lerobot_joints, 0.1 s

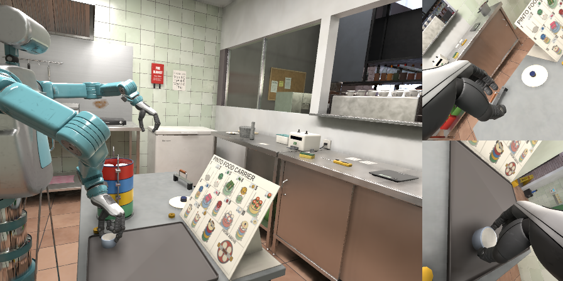R joints 75 42 -126 118 32 -93 138, 336 -292 816, -15 -15 -98, 71 -70 0, 27, tips 15 17 124, 15 74 125, 7 44 71. L joints 99 38 -87 101 66 -69 51, 549 121 1117, 0 0 -100, -96 29 0, 34, tips 15 -22 124, 21 -71 125, 4 -71 125. Torso joints 370. Base. Camera 273 -1104 1279, 45 88 -16, 89 -45 6
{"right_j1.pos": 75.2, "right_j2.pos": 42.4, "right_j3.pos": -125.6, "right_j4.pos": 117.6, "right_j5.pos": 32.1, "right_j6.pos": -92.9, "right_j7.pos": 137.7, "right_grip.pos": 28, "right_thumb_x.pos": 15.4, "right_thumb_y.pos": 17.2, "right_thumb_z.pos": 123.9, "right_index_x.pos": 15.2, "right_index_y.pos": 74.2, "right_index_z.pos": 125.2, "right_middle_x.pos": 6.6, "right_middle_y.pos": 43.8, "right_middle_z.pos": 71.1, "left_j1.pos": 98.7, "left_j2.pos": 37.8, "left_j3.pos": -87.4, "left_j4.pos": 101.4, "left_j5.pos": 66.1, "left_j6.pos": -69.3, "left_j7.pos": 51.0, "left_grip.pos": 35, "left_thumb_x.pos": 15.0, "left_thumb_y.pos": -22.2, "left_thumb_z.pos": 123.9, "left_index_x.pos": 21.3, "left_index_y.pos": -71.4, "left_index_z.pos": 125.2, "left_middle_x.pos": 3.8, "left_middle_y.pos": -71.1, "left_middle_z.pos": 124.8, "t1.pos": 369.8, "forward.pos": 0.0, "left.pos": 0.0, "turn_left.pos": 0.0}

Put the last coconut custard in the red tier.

{"right_j1.pos": 76.0, "right_j2.pos": 43.0, "right_j3.pos": -125.3, "right_j4.pos": 119.0, "right_j5.pos": 32.6, "right_j6.pos": -93.8, "right_j7.pos": 137.4, "right_grip.pos": 13, "right_thumb_x.pos": 16.2, "right_thumb_y.pos": 28.4, "right_thumb_z.pos": 123.1, "right_index_x.pos": 16.3, "right_index_y.pos": 63.8, "right_index_z.pos": 124.1, "right_middle_x.pos": 6.6, "right_middle_y.pos": 43.9, "right_middle_z.pos": 68.9, "left_j1.pos": 98.7, "left_j2.pos": 37.8, "left_j3.pos": -87.4, "left_j4.pos": 101.4, "left_j5.pos": 66.1, "left_j6.pos": -69.3, "left_j7.pos": 51.0, "left_grip.pos": 36, "left_thumb_x.pos": 15.1, "left_thumb_y.pos": -21.9, "left_thumb_z.pos": 124.0, "left_index_x.pos": 21.2, "left_index_y.pos": -71.6, "left_index_z.pos": 125.3, "left_middle_x.pos": 3.8, "left_middle_y.pos": -71.3, "left_middle_z.pos": 124.9, "t1.pos": 369.9, "forward.pos": -0.2, "left.pos": -0.1, "turn_left.pos": 0.0}
